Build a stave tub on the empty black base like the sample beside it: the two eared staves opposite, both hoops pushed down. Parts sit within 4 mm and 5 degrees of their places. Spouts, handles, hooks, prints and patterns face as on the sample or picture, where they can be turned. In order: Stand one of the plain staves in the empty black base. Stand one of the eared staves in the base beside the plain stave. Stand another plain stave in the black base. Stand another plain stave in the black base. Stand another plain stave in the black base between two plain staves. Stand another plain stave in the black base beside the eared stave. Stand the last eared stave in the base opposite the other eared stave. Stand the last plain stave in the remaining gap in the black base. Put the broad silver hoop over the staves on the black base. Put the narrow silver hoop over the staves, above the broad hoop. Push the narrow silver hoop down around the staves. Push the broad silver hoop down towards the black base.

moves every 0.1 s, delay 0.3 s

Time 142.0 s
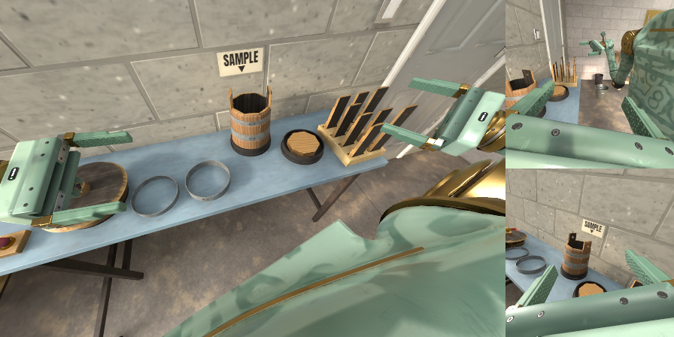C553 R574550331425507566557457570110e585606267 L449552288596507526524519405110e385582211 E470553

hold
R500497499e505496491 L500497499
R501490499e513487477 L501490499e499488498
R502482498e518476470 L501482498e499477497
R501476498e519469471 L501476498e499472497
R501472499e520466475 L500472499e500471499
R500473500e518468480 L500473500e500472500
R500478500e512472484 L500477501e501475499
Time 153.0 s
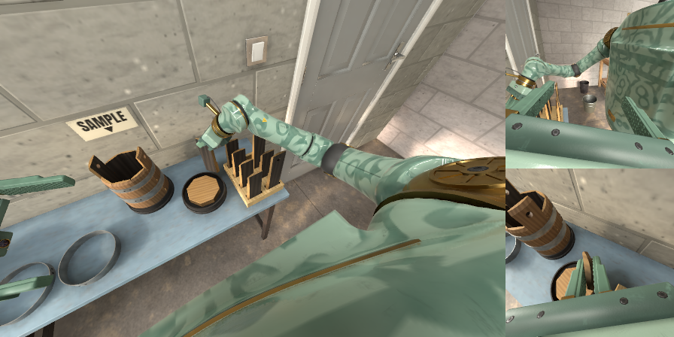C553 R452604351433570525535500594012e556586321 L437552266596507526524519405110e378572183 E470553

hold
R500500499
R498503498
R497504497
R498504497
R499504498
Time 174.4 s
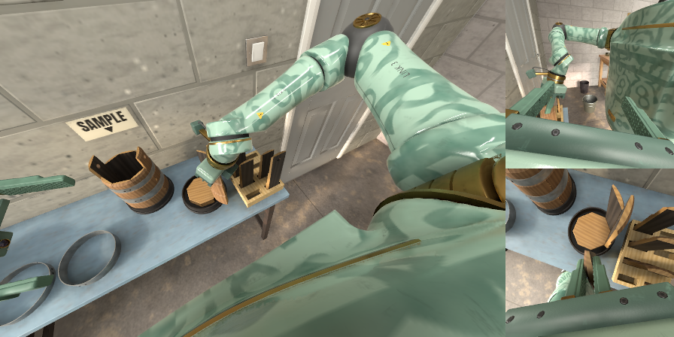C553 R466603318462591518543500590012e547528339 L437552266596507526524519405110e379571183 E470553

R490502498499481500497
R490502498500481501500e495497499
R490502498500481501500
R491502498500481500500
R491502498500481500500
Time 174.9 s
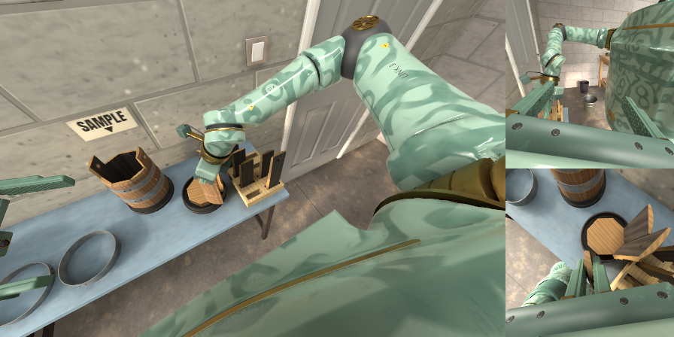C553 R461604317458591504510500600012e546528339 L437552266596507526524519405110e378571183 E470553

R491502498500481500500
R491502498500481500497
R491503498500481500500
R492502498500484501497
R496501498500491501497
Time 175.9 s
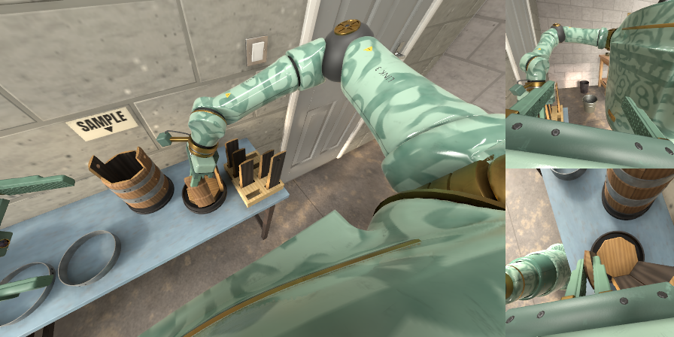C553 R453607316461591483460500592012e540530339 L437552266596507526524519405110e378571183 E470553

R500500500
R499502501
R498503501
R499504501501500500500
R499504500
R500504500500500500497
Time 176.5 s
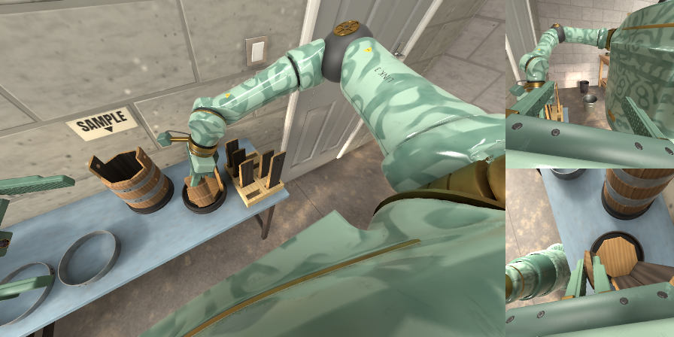C553 R453608316461591483460500592012e540531339 L437552266596507526524519405110e378571183 E470553

R500504500
R500505500
R500505500
R500504500
R500504500
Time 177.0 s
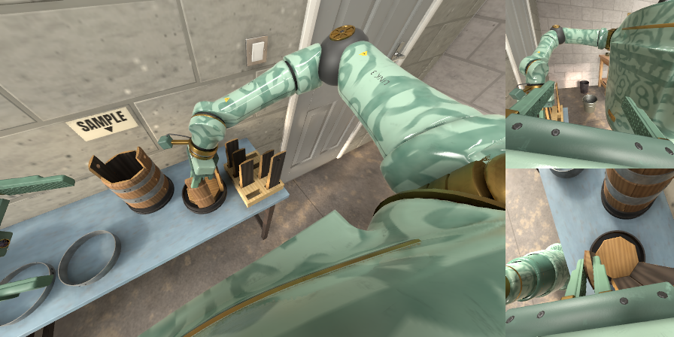C553 R453610316462591483460500592012e539532339 L437552266596507526524519405110e378571183 E470553

R500505500
R500505500
R500504500
R500504500
R500505500
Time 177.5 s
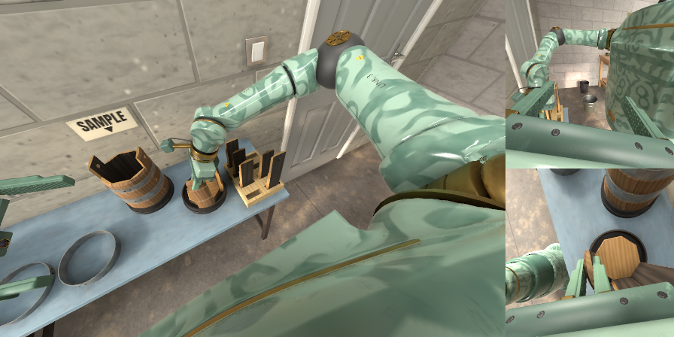C553 R453613316462591483460500592012e538534339 L437552266596507526524519405110e378571183 E470553

R500505500
R500505500
R500499500
hold
hold
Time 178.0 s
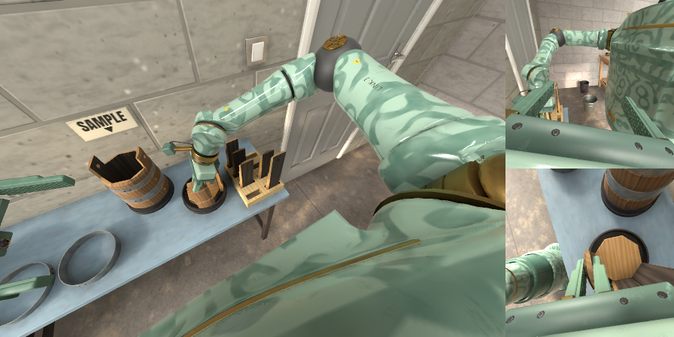C553 R452615316462591483460500592012e538536339 L437552266596507526524519405110e378571184 E470553

hold
hold
hold
R500500500500500500520
hold
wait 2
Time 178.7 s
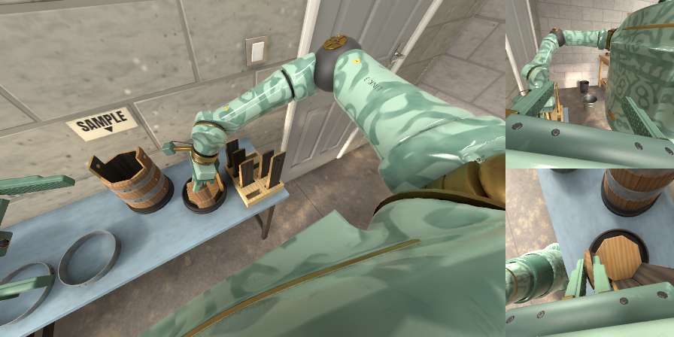C553 R452615316462591483460500592012e538535339 L437552266596507526524519405110e378571183 E470553

R501498500
R501490500
R501480500
R505473500501499499500
R511471500
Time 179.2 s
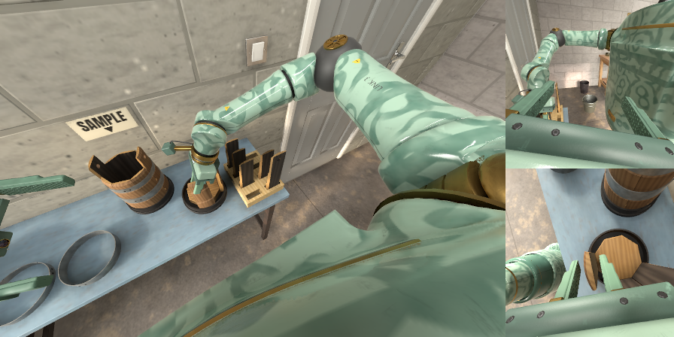C553 R453614316462591483460500592032e538534339 L437552266596507526524519405110e379571183 E470553

R523475500501498498500
R534480502501497497500
R540486507501497496500
R541492513501497496500
R536499522501497497500
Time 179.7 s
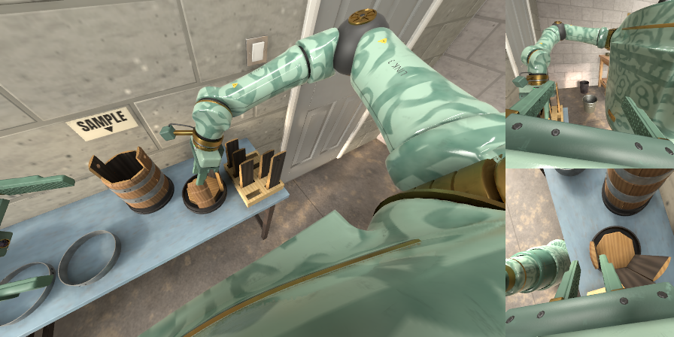C553 R462600317464592484458499591032e548525339 L437552266596507526524519405110e379571183 E470553

R528505530501497497500
R521511539501497496500
R515513545502497496500
R512512546502497497500e497504501
R510510542502498497500e495502501
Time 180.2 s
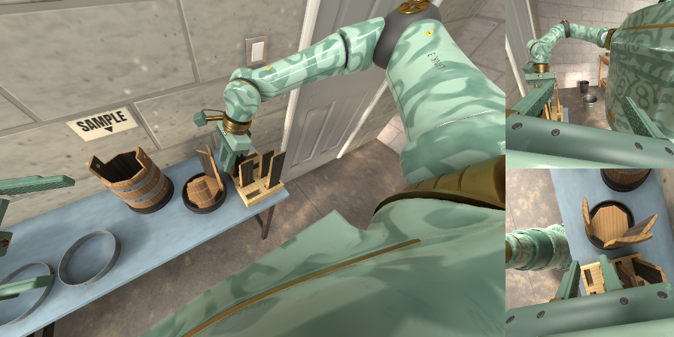C553 R478601331471594484453500588032e562525338 L437552266596507526524519405110e378571183 E470553

R507506532501498498500
R505503522501499498500
R503501512
hold
hold
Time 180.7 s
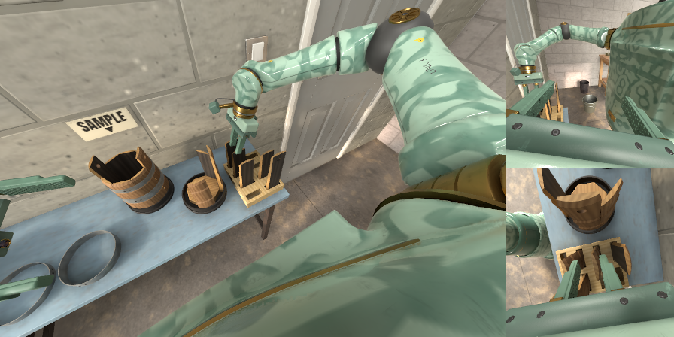C553 R483605350476596485449501586032e561527338 L437552266596507526524519405110e378572183 E470553

hold
R500507500
R500515500
R500521499501499501500
R500522499
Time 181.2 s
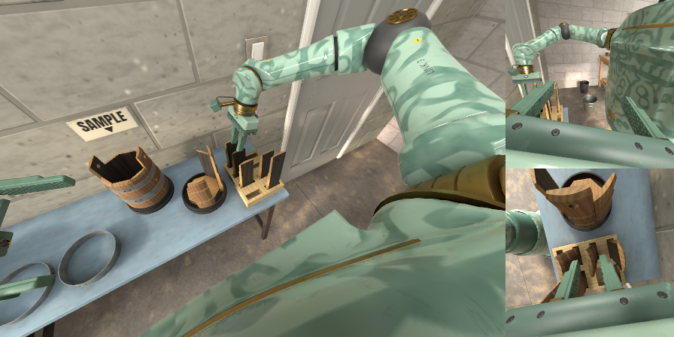C553 R483607352476596486449500586032e560527339 L437552266596507526524519405110e378572183 E470553

R501518500
R501513500
R500507499
hold
R500499500
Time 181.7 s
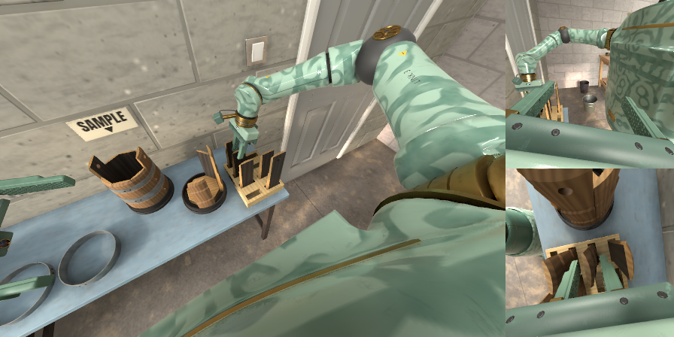C553 R484617351476596486449499586032e559533339 L437552266596507526524519405110e378572183 E470553

R500499500500500500477
hold
hold
hold
R500498500
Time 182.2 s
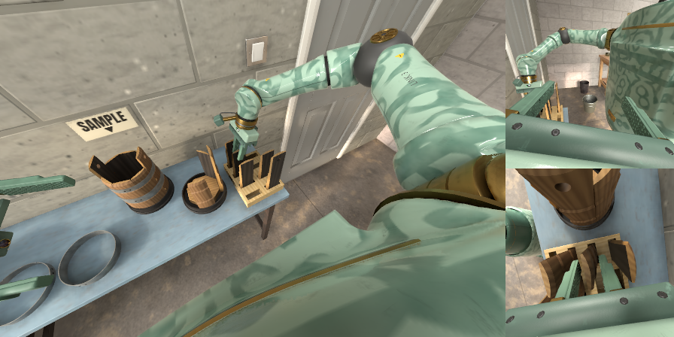C553 R484617351476596486449499586012e559533339 L437552266596507526524519405110e378572183 E470553

R500489500500500500497
R501478499
R501465499500498500500
R500456500500496500500
R499450500500494500500
R497448500500492500500
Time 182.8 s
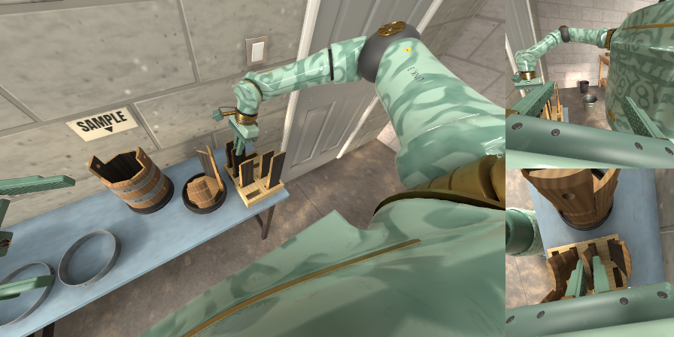C553 R484609351476596486448499585012e561529339 L437552266596507526524519405110e378572183 E470553

R495447502500491500500e494472495
R491448503499491500500
R484455504499492500500
R476462506500493500500
R466470507500492500500
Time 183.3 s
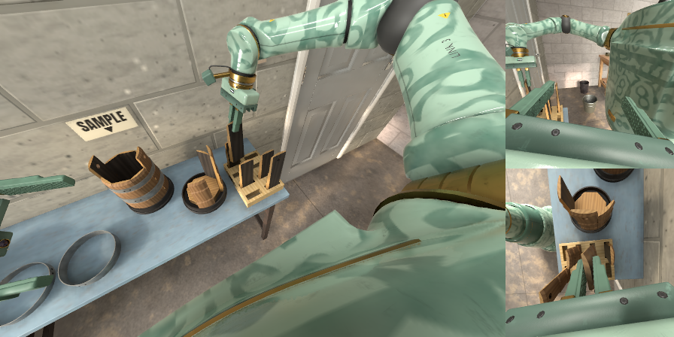C553 R481581352478596483436499577012e559515336 L438552266596507526524519405110e378571183 E470553

R457478507500492500500
R451488507500492500500
R449496507500492500500
R451505504501492500500
R453513500501492501500
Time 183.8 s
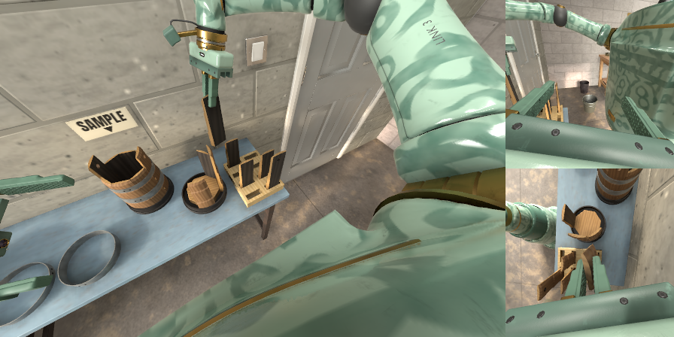C553 R462566356482596479426500567012e536510334 L438552266596507526524519405110e378571183 E470553

R459523494501492501500
R466532488501492500500
R473539483501492500500
R480543480500492500500
R487545478500492500500
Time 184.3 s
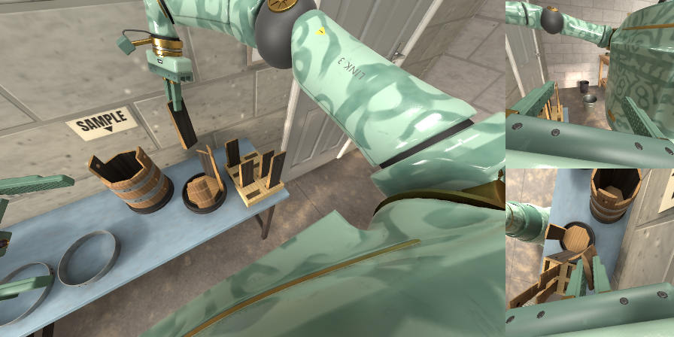C553 R439575354485596477416500554012e505522324 L438552266596507526524519405110e379571183 E470553

R491545477500492500500
R495540478500493501500
R497534480500494501500
R499525485501495500500
R500516491501497500500
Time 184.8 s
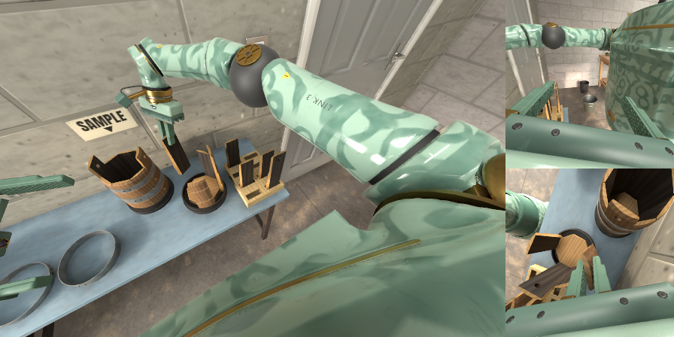C553 R431599342489596475409500541012e500535321 L438552266596507526524519405110e379571183 E470553

R501507495500499500500
R501502498
hold
hold
hold
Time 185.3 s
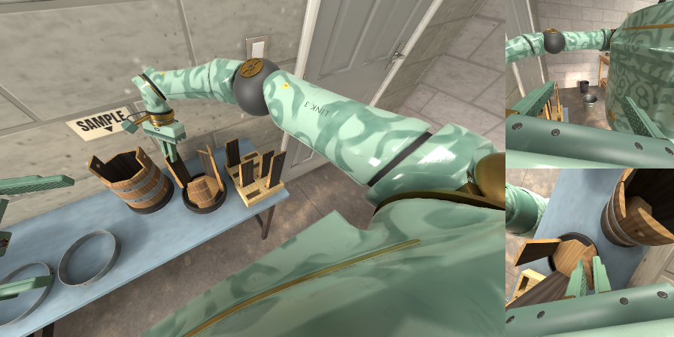C553 R431607338490596474407500537012e500538322 L438552266596507526524519405110e378571183 E470553

hold
R501498500
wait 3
R501500500
R503502500
R504503500
R504504500500500499500
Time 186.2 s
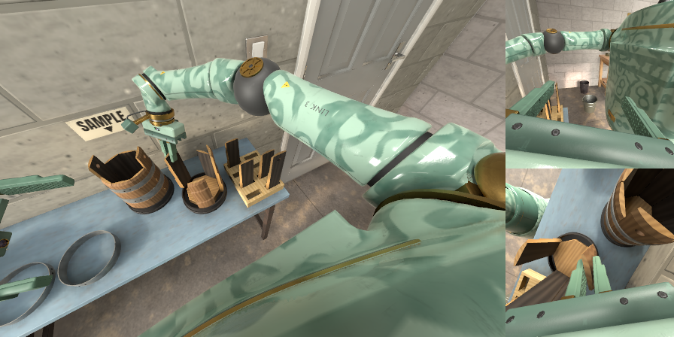C553 R431607338490596474407500537012e501538322 L438552266596507526524519405110e379571183 E470553

R502504499
R501504499
R501504499
R501505500
R501505500
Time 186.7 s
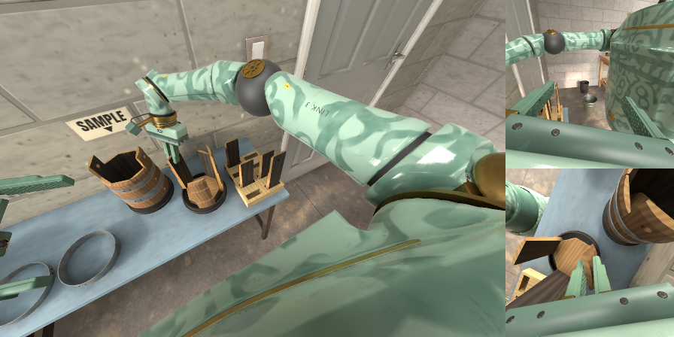C553 R433609338491596475407501537012e501539322 L438552266596507526524519405110e379571183 E470553

R500505499
R500505499
R501505500
R501504500
R501504499
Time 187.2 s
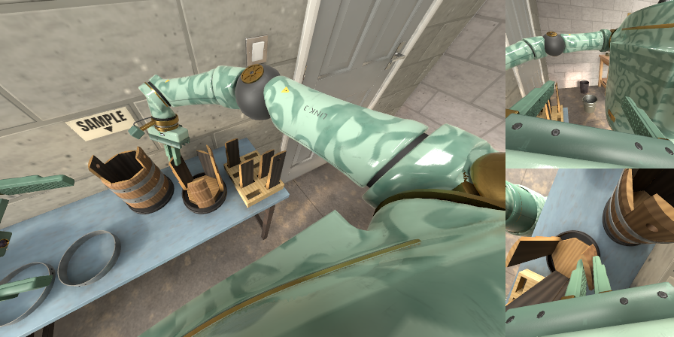C553 R432612338491596474407501537012e501541322 L438552266596507526524519405110e379571183 E470553

R501505499
R501505500
R500505500
R500504499
R500499500
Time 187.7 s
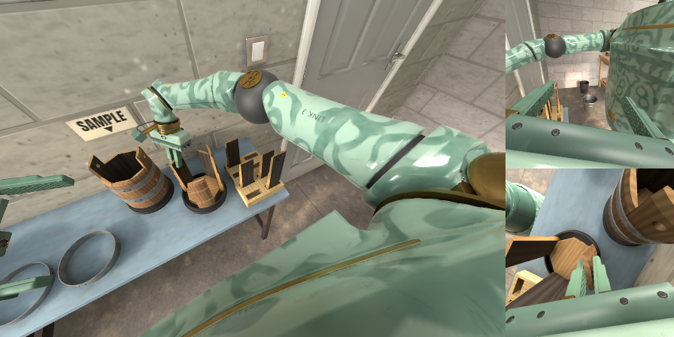C553 R433615338490596475407500537012e501543321 L438552266596507526524519405110e379571183 E470553

R501499500
hold
hold
hold
hold
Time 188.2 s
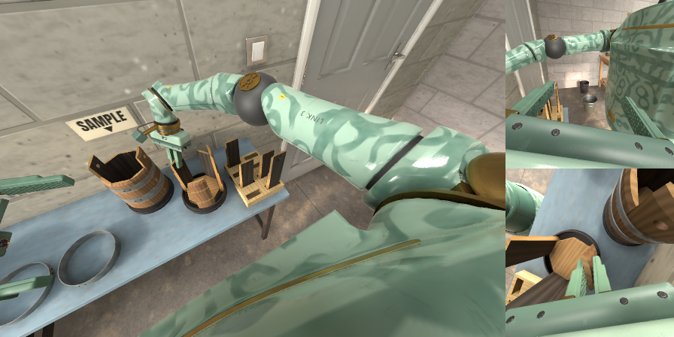C553 R433615338491596475407501537012e500543321 L438552266596507526524518405110e379571183 E470553

R500500499500500500520
hold
hold
R501499500
hold
R501492500
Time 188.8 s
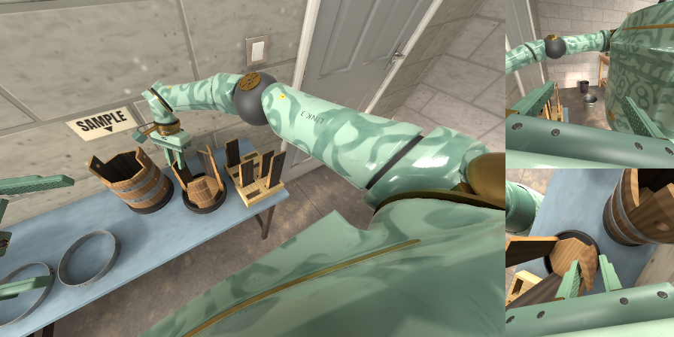C553 R432616338491596475407501537032e500543321 L438552266596507526524519405110e378571183 E470553

R501483500
R502479502500502500500
R505480504499505500500
R512481512498508501500
R519481520498511502500
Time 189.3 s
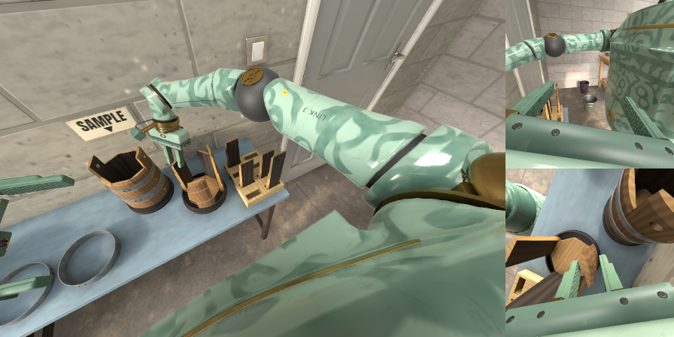C553 R433611338490596475407500537032e502539323 L438552266596507526524519405110e379571183 E470553

R526484527497514502500
R532486530496516502500
R536491529496516502500
R539496527497516502500
R542503523497516503500
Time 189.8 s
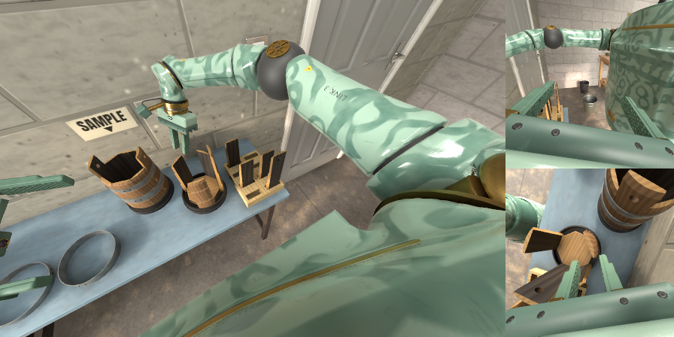C553 R442602348483595474416500555032e517533332 L437552266596507526524519405110e378571183 E470553

R543508518497516503500
R541510513498515503500
R537508510498514502500
R530505506498511502500
R521503503499507501500
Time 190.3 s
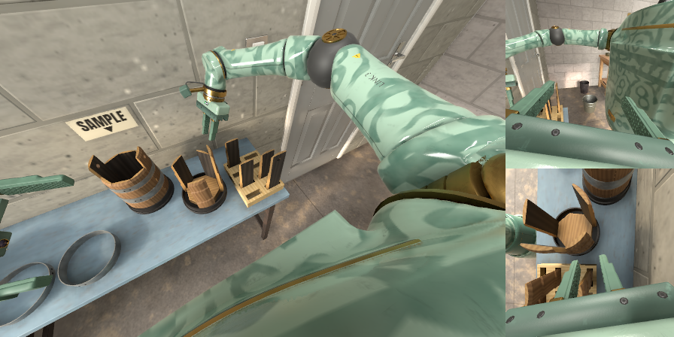C553 R463602361470592475437500577032e543534339 L437552266596507526524519405110e378571183 E470553

R512502501499504501500
hold
R501500499500500500500
hold
hold
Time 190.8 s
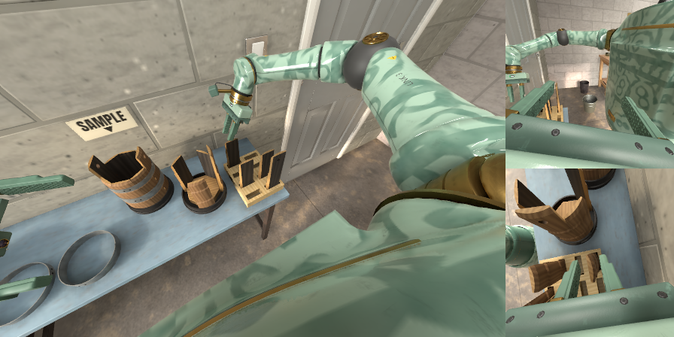C553 R475605363463590478449500586032e555535340 L437552266596507526524519405110e378571183 E470553

R501508500
R501516501
R501521501
R500522500
R500519499
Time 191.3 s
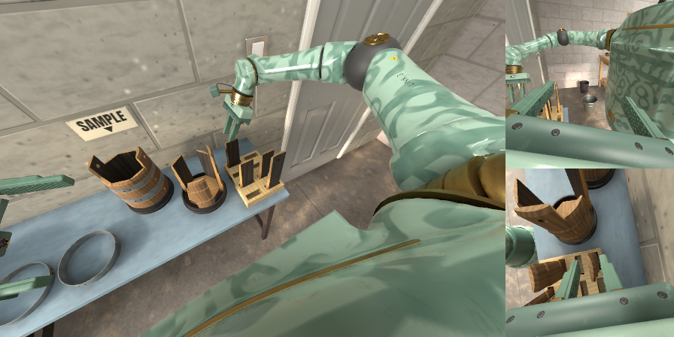C553 R476607363464591478449500586032e555537340 L438552266596507526524519405110e378571183 E470553

R500514500
R500507500
hold
hold
R501499500501500500477
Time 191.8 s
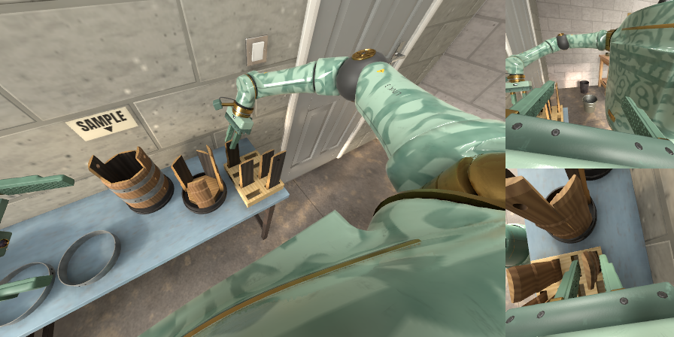C553 R476617363464591478449500586032e553542339 L438552266596507526524519405110e378571183 E470553

hold
hold
hold
hold
hold
hold
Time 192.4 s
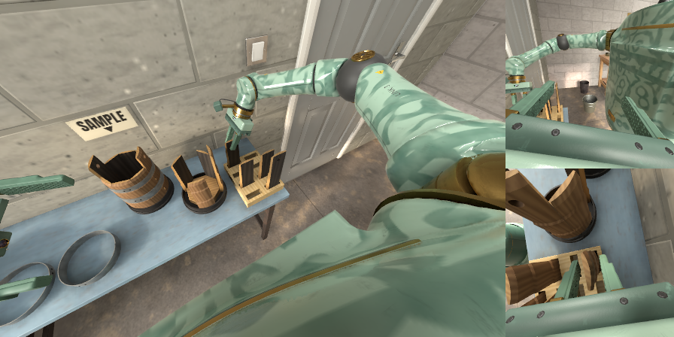C553 R476617363464591479449499586032e554542339 L438552266596507526524519405110e378571183 E470553

R500500499
R500498499
R500489499
R500479500e501484501
R499474500e501484501
R496474499500501499500e500486500
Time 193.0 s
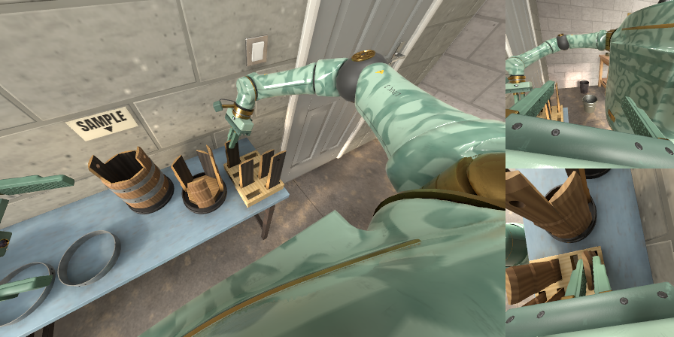C553 R476615363464591479449499586012e554541339 L438552266596507526524519405110e378571183 E470553

R487478500500502499500e492491500
R475482501500502500500e480492500
R462487500499503501500
R453490498500504500500
R450497493500504500500
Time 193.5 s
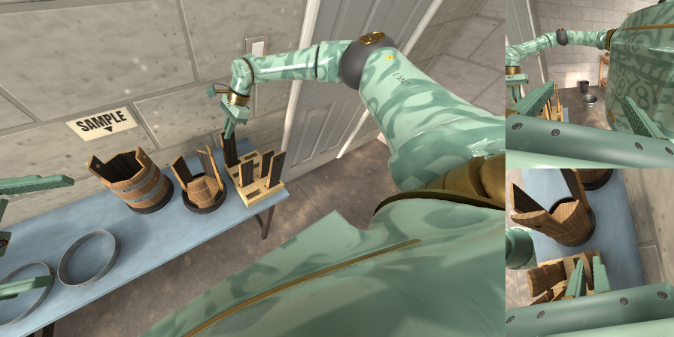C553 R470603364464591480451500587012e550534340 L438552266596507526524519405110e378571183 E470553

R452504488500504501500
R460509481500504501500
R467511476501504500500
R476509478501503500500
R485507483500502500500
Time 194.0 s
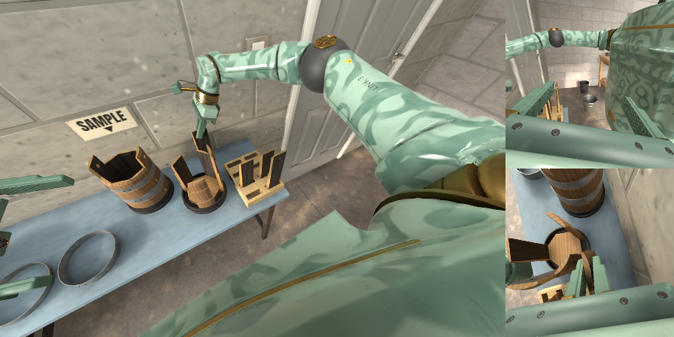C553 R446603359462591481457501590012e529536337 L438552266596507526524519405110e379571183 E470553

R493503491
R499501497
hold
R501499499
hold
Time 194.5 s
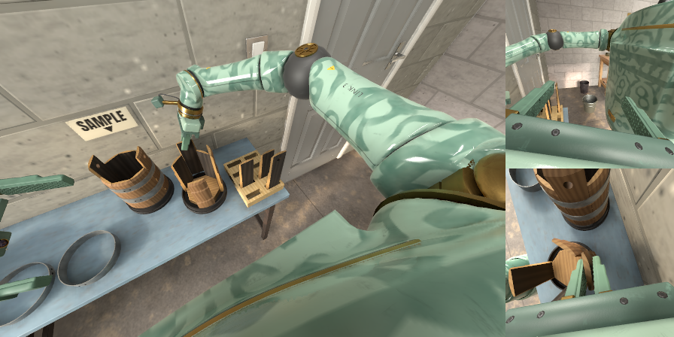C553 R438606351462591483460500592012e524537335 L438552266596507526524519405110e378571183 E470553

hold
R501500498
R502501496500501500500
R503501496
R503500495501501500500
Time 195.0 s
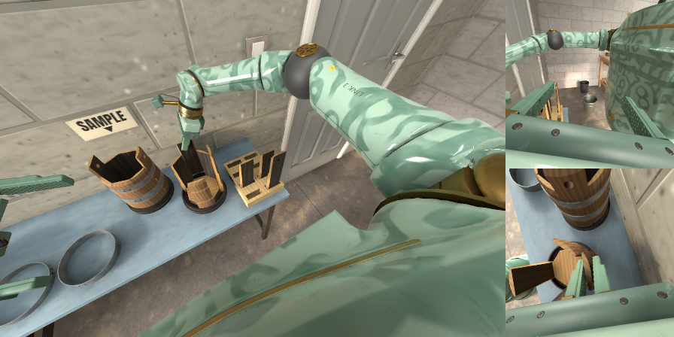C553 R438606351462591483460500592012e524537335 L438552266596507526524519405110e378571183 E470553

R503501495
R503501495
R503502495
R503502496
R502504497
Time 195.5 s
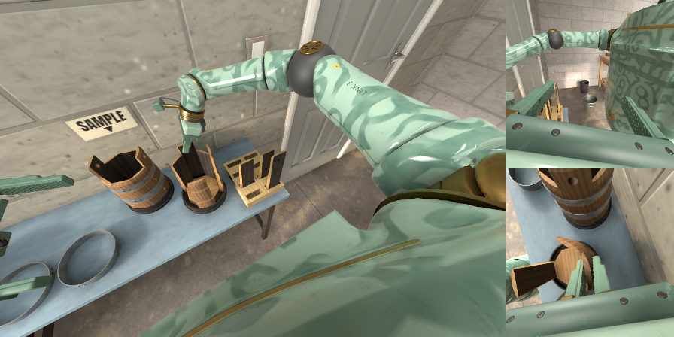C553 R439607348461591484461499592012e527537336 L438552266596507526524519405110e378571183 E470553

R501505498
R500505499
R500504500
R501504500
R500505499
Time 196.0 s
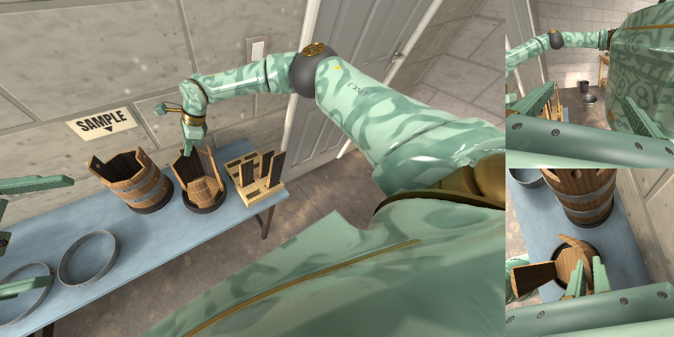C553 R440610347461591485461499592012e527538336 L438552266596507526524519405110e378571183 E470553

R500505499
R500505499
R501505500
R501505500
R500504500499501500500
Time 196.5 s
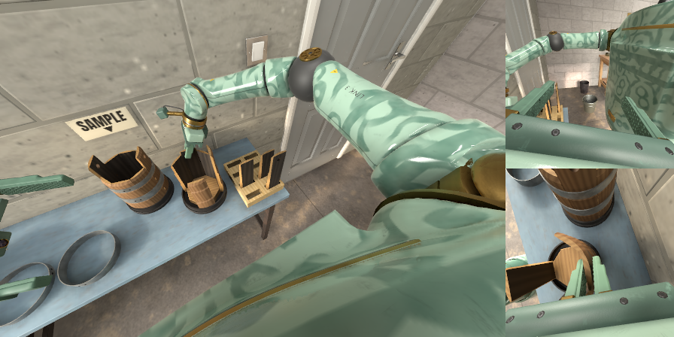C553 R440613347461591484461499592012e527540336 L438552266596507526524519405110e378571183 E470553

R500504499
R500505499
R501505499
R501499499
hold
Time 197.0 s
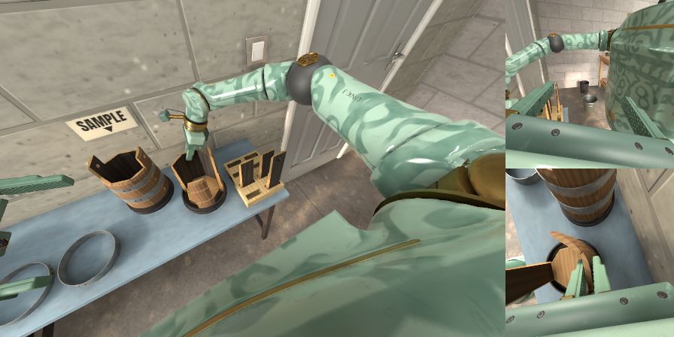C553 R440615348461591484462500592012e526541336 L438552266596507526524519405110e378571183 E470553

hold
hold
hold
hold
R500500499500500500520
